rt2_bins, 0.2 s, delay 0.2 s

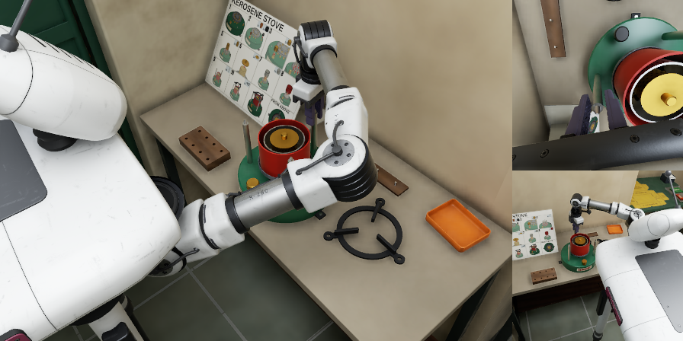R 729 155 986, 0 0 -100, -96 -27 0, 23. Base. Camera 152 -546 1773, 34 59 -73, 82 -56 -8

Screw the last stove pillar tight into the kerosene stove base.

0 128 128 128 128 128 212 203 128 128 128
